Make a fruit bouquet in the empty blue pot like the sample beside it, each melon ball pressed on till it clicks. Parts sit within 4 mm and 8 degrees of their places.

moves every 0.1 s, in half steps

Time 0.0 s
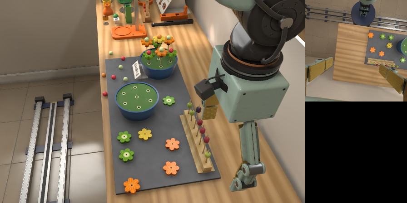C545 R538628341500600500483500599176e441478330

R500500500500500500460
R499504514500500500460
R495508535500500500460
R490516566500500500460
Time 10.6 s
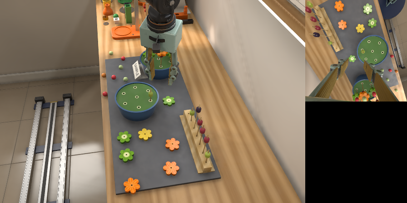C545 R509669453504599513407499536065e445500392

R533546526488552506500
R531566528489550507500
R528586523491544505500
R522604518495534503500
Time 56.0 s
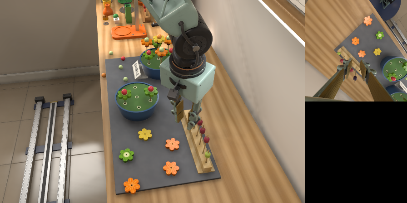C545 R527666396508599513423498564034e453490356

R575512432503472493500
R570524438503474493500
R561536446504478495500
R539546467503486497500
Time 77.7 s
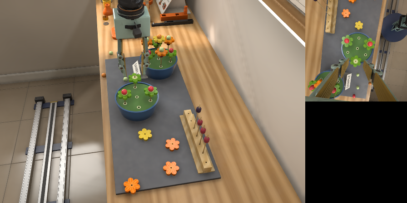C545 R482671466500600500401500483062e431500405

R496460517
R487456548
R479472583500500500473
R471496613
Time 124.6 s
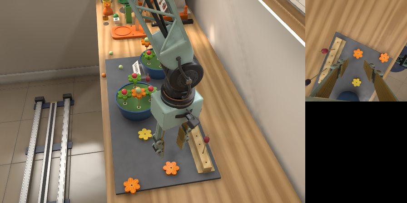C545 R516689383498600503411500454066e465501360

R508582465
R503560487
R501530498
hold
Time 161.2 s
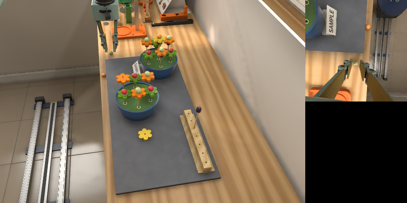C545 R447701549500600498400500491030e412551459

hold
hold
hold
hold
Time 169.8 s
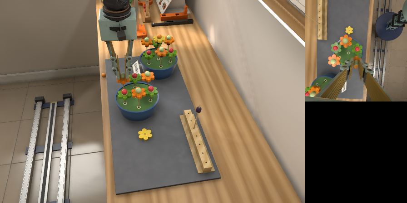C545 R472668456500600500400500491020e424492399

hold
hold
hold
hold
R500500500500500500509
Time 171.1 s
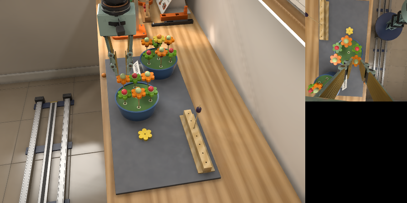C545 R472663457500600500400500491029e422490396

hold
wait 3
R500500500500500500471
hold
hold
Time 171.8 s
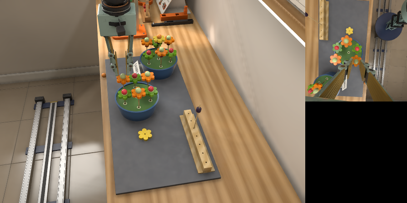C545 R472663457500600500400500491029e422490397

hold
hold
hold
hold
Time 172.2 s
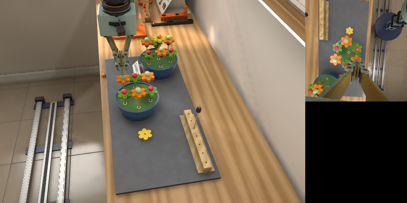C545 R472663457500600500400500491000e423490397

hold
R500504500
R501510498
R501516498
R498518499
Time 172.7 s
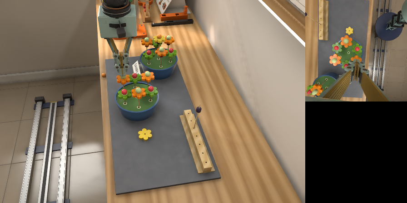C545 R472665456500600500400500491000e423491397

R498518499
R498524499
R498524499
R498524499
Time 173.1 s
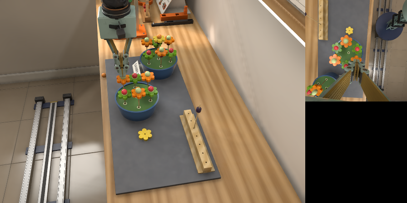C545 R472665456500600500400500491000e423491398

hold
hold
R498514499
R498504499
R496502499
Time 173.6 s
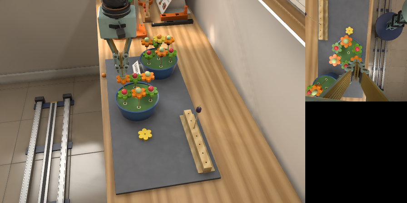C545 R472665456500600500400500491000e423491397

R490504500
hold
hold
hold
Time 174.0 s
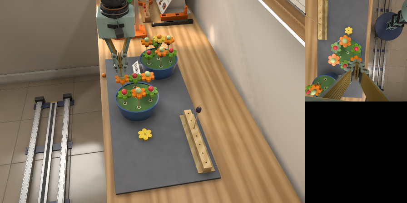C545 R471665456500600500400500491000e422490397

R498502499
R498498499
R503482497500502500500
R509464495500504500500
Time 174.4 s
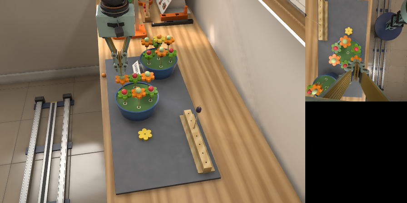C545 R471663456500600500400500492000e422490396

R528452484503512500500
R551452472504520501534
R571468460507526501500
R580488454507532501500
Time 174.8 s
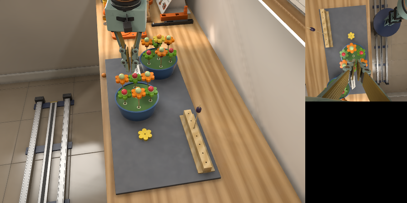C545 R483654449500600504400500508013e424486388

R584498450506534499500
R587498449507534498500
R586498451507534495500
R586498451507534495500
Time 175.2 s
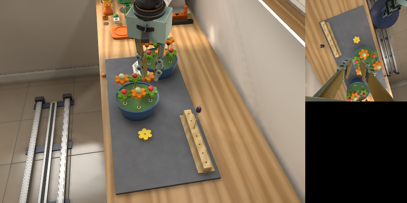C545 R501654439502600509406499533034e433486380

R586498451505534494500
R587498449505534494500
R585500453505534494500
R586500451505534494500
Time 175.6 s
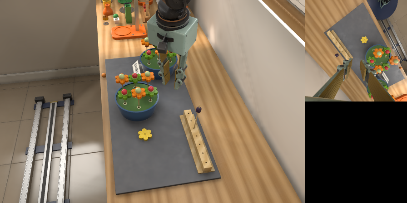C545 R520653428507599513417498556034e441488372

R586498451503534493500
R584500450503534493500
R576514456503530493500
R564530465502524491500
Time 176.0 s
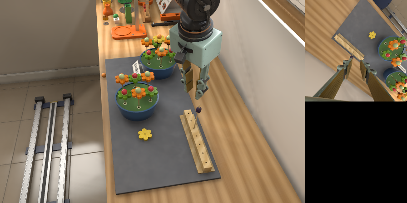C545 R535654419512598514431498572034e448491367

R539540477501516493500
R518538491499508494500
R504526498
R500512500
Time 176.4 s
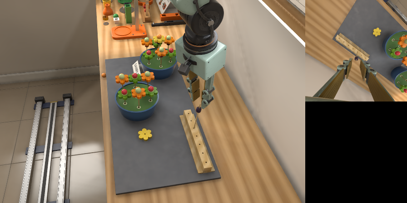C545 R541662416515598513436499577034e454495367

hold
hold
R500528503
R500552503
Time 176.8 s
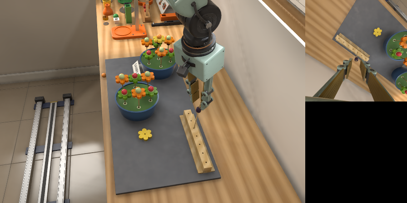C545 R541663416516598513436500577034e454495368

R502558501
R500542500
R498522499
R500510500
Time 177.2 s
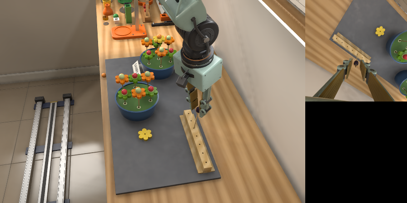C545 R541673416516598513436500577034e459500370

hold
R500498500500500500481
hold
hold
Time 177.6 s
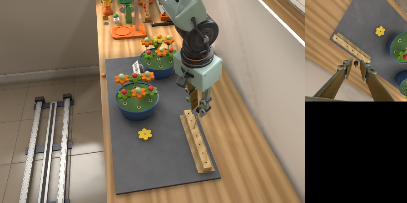C545 R541673416516598513436500577029e459500370

hold
hold
hold
hold
R500502500500500500496
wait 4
R500480500
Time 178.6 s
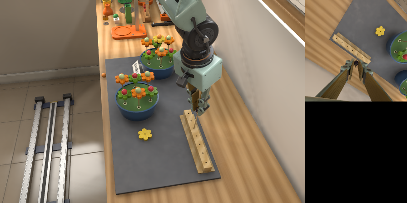C545 R541673416516598513436500577017e459500370

R500452500
R494416501500502500500
R488396508500508500500
R466396524499518502500
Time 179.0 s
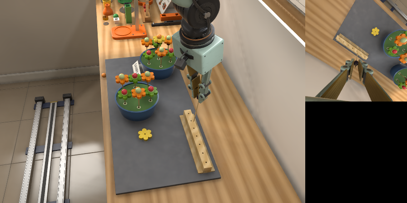C545 R539654417517598513440500580017e450492367

R443412539499530502500
R427434549499538502500
R416448553499542502500
R415458555499544502500
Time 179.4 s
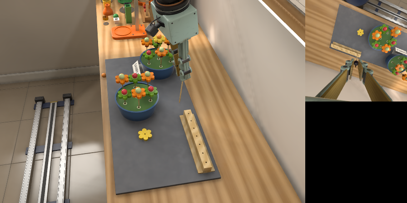C545 R523640427521598507465500594017e433482369

R415458555500544503500
R414458556500546503500
R411460557500546503500
R408472560500548503500
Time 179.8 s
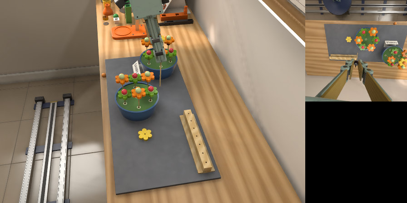C545 R507632437523597501495500600017e419477374

R407486561502548504500
R414514556502544504500
R423546548501540506500
R447584534501528506500
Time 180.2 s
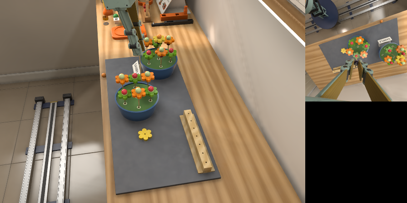C545 R487636450521598493531500595017e412478383

R470608522500516503500
R488600508
R496572502
R497536497503500503500
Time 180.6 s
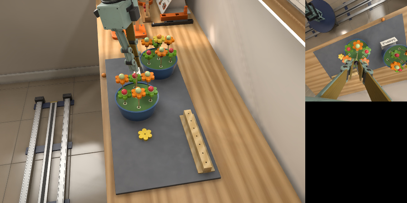C545 R484655452520598492535501594017e417486394

hold
R500502500
hold
hold
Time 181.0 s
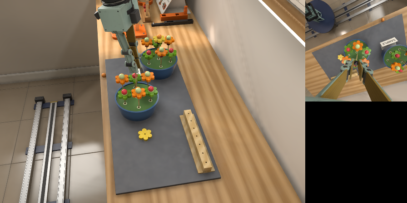C545 R484655452519598493535500594017e418487394

hold
hold
R499498502
hold
hold
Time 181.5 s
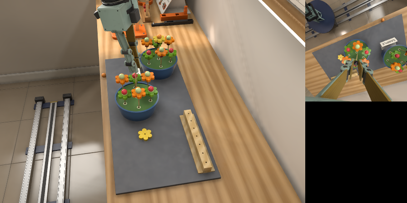C545 R484655452519598492535500594017e418486394

hold
R501504493
R500508487
R500510490
R500510497
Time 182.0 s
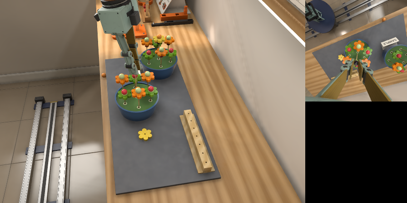C545 R484656450519598493535500594017e418486394

R500518500
R500526500
R500536503
R499540507
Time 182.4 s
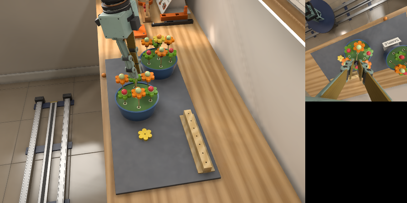C545 R484662450519598492535501594017e421489397

R501538508501500498500
R501528508
R499514504
hold
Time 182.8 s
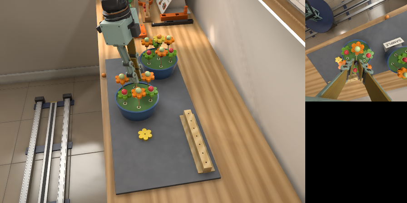C545 R484668452520598492535500594017e423492401

R500500500
hold
hold
hold
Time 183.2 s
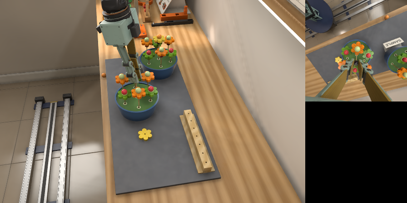C545 R484668452520598493535500594017e423492401

R500500500500500500517
hold
hold
hold
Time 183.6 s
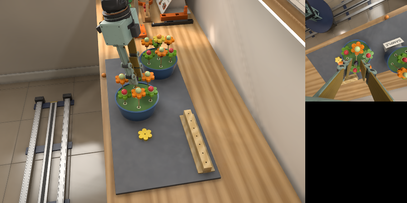C545 R484668452520598493535500594034e423492401

hold
hold
R500476500
R500432500
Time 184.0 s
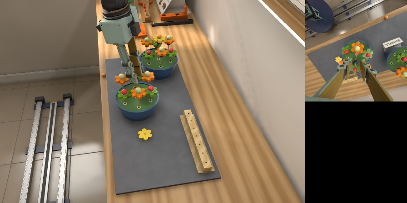C545 R484664452520598493535500594034e422492400

R500422500
R498458499
hold
R500504500
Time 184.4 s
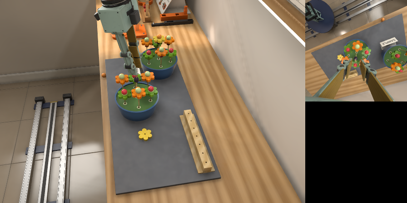C545 R484656452520598493535500594034e418487395

hold
R501492498
R501474496500504500500
R503464484500512503500
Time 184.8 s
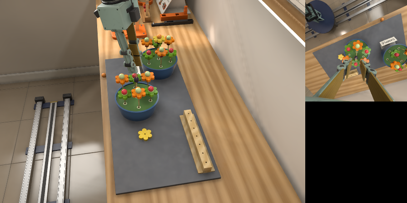C545 R484654452520598493536500593034e417486394

R508468468503526505500
R515488453504538508532
R515512440505548509500
R517530434505554509500
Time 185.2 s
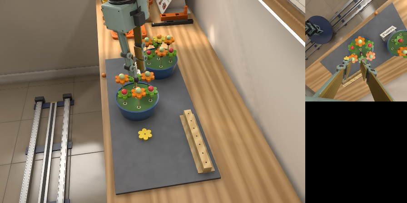C545 R487651442513599492559499581036e420484387

R518536430507556508500
R518542433507554508500
R517548434508552506500
R517560437508552506500
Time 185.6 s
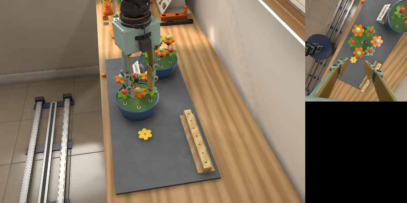C545 R491661426503600495589500546066e430486382

R515572440507548503500
R513590452506540502500
R509604461504530501500
R506612474503520500500
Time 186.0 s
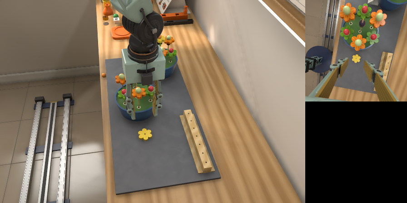C545 R493682416499600499598501520066e444494381

R504618485501512498500
R501602493
R501574498
R499540502
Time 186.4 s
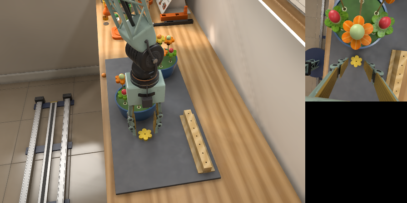C545 R494700415499600499599501516066e456507388

R499516502
R500502500501500498500
hold
hold
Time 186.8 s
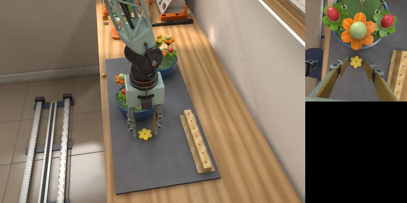C545 R494702415500600500599500516066e457508389

R500514500
R500524500500500500479
R502520501
R500506500
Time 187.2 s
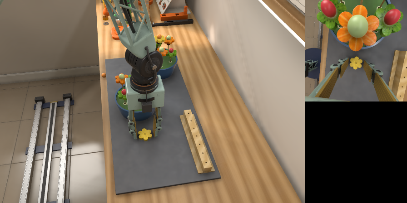C545 R494706415500600500599500516064e459511390

hold
hold
hold
R500502500500500500497
